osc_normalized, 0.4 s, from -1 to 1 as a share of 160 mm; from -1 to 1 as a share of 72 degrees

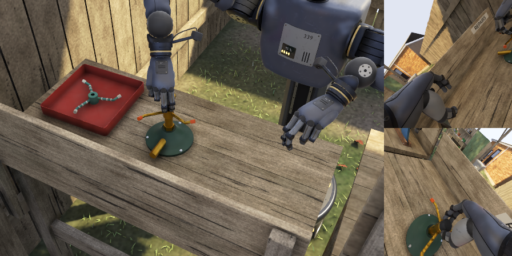R 530 -212 149, 0 -1 -100, 80 60 0, 22, tips 14 28 124, 25 65 125, 5 65 125, -10 43 56, -22 42 51. L 511 168 201, 33 -9 -94, -87 36 -34, 44, tips 15 -18 124, 24 -76 125, 6 -76 126, -10 -40 66, -22 -39 60. Camera 1260 359 980, -59 -39 -71, -56 83 1

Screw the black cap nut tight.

[-0.004, -0.001, -0.005, 0.000, -0.001, -0.444, 0.84, 0.000, 0.000, 0.000, 0.000, 0.000, 0.000, 0.000, 0.000, 0.000, 0.000, 0.000, 0.000, 0.000, 0.000, 0.000, 0.000, 0.000, 0.000, 0.000, 0.000, 0.000, 0.09, 0.000, 0.000, 0.000, 0.000, 0.000, 0.000, 0.000, 0.000, 0.000, 0.000, 0.000, 0.000, 0.000, 0.000, 0.000]
